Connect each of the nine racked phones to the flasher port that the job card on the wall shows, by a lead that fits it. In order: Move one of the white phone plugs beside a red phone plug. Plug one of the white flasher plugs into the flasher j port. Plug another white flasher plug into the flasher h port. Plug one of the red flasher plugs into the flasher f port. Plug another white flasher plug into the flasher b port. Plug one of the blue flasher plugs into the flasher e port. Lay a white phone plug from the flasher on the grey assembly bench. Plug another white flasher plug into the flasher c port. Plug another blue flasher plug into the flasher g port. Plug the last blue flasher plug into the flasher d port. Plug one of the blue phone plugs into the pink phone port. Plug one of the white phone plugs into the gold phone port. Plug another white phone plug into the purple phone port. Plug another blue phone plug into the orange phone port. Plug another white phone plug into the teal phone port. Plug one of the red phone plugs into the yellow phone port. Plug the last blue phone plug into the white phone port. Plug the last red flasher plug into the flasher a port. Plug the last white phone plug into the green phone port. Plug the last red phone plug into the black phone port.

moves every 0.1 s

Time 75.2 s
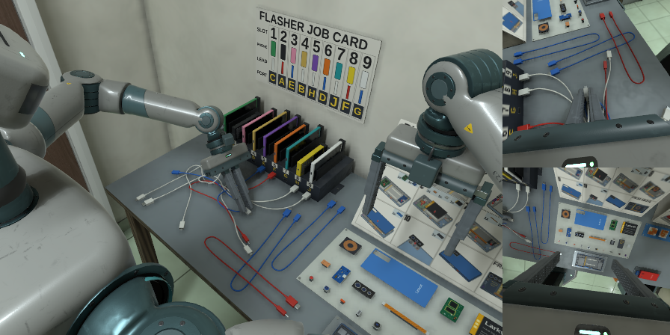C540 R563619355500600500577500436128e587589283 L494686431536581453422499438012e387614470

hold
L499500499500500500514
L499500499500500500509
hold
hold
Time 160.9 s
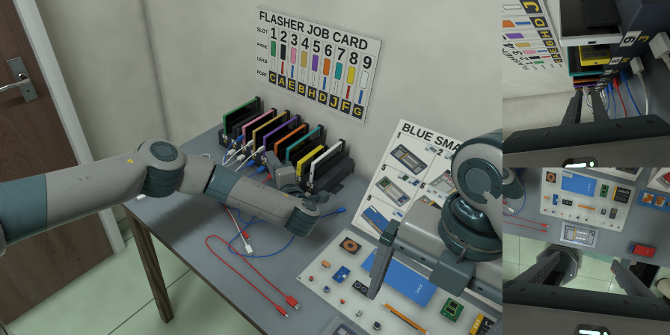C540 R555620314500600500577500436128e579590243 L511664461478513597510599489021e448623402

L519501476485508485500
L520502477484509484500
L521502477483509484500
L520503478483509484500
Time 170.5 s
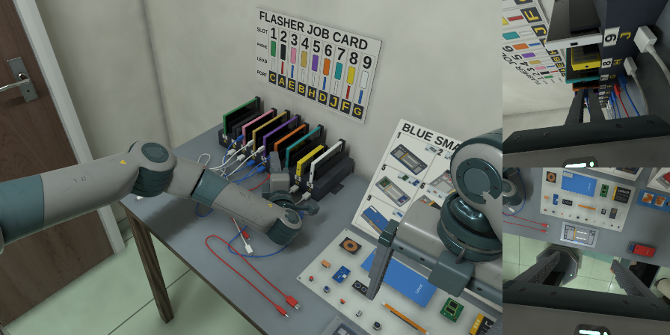C540 R555619314500600500577500436128e579590243 L514666466496500600500600500012e442626406

hold
L502499504
L500499502
L499499501
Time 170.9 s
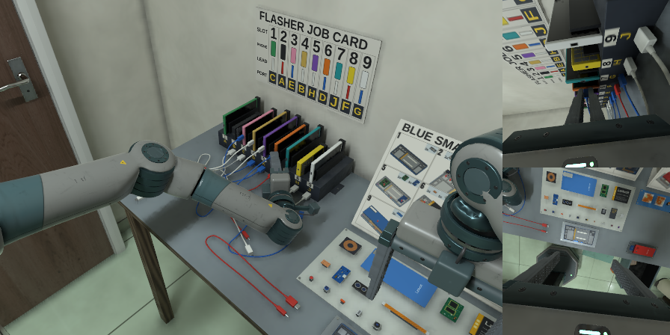C540 R555619314500600500577500436128e579590243 L514666466496500600500600500012e442626406

L497499499
hold
hold
hold
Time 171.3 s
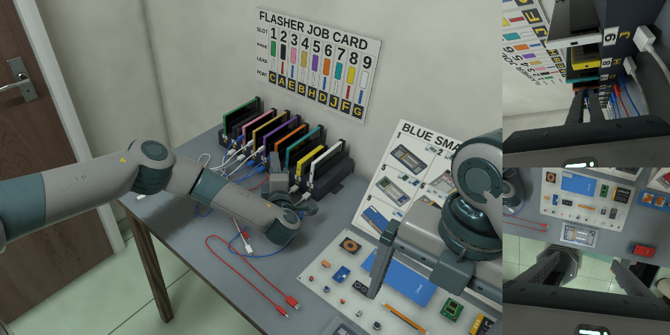C540 R555620315500600500577500436128e579590243 L514666466498500600500600500012e440626407

L498499499499500500514
L498499499500500500509
L498499498500500500500
L498498493
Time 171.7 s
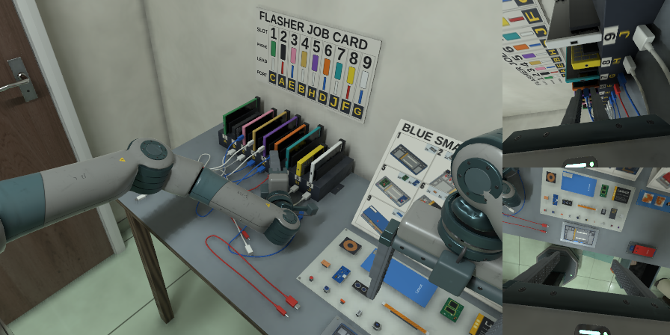C540 R555619315500600500577500436128e579590243 L514666465498500600500600500021e440626407

L499498486499502499500
L499497477497504497500e494494505
L498497472495508496500e490492510
L496498472492511495500
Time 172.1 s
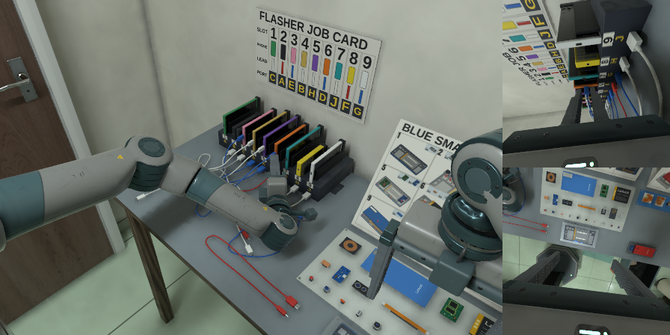C540 R555619315500600500577500436128e579590243 L514665459503503600502600497021e438624409

L494500475489514495500
L493501478487517495500
L492501480486518494500
L492501481486519494500
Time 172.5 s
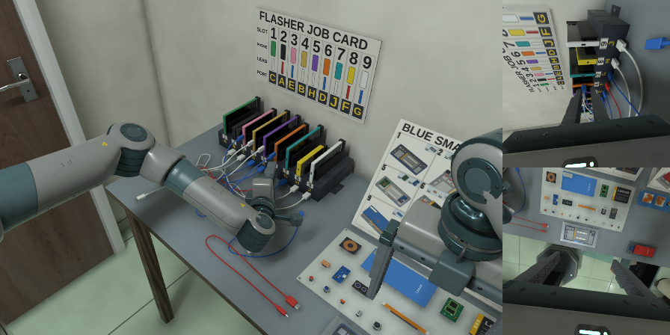C540 R555619315500600500577500436128e579590243 L513666451521516596506598483021e427620417

L492502482486519494500
L493502482486519494500e455487521
L493502481486519494500
L493502481486519494500
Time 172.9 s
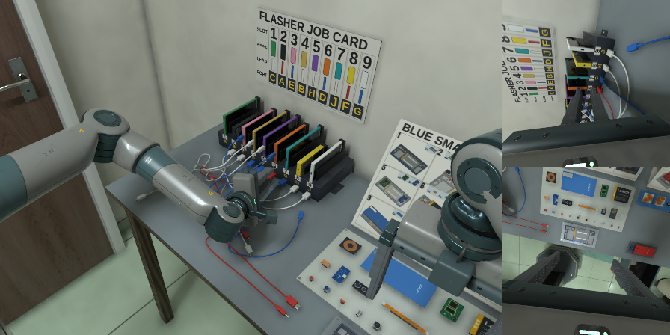C540 R555619315500600500577500436128e579590243 L510666445543528586507594465021e412616424

L493503481486519494500
L493502482486519494500
L493502481485519495500
L493502481485519496500e454486509
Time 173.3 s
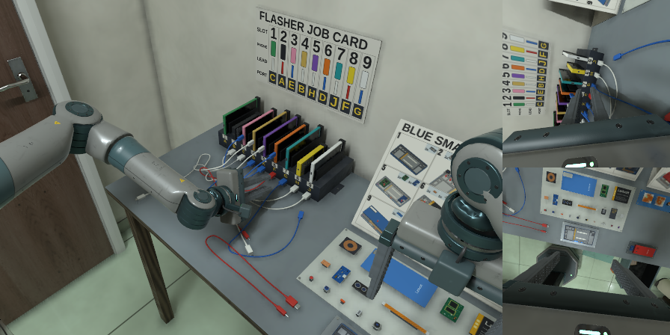C540 R555619315500600500577500436128e579590243 L509668438562538569504586449021e395614429

L493502481485519497500
L493502481485519499500
L493503481485519501500
L493503481485520503500
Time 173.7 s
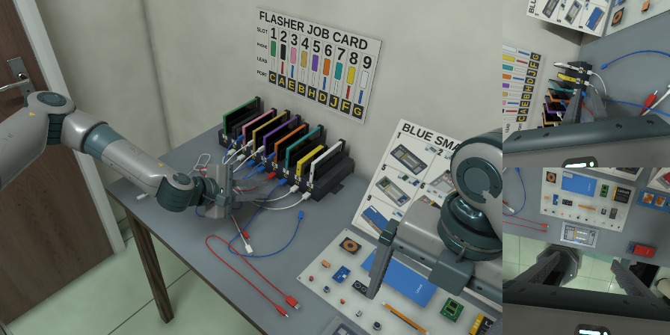C540 R555619315500600500577500436128e579590243 L506669432575547547493576435021e381608431

L493502481485520504500
L493502480485520505500
L493502480485519505500
L494502481485519505500
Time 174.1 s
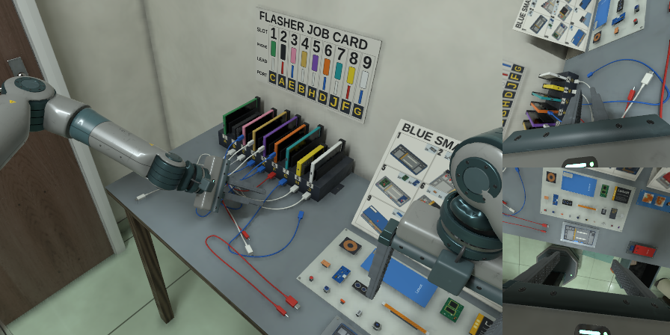C540 R555619315500600500577500436128e579590243 L505670425580556520474563427021e374599431

L494502481485519505500
L494501481485519505500
L494501481486519505500
L494500483487517505500
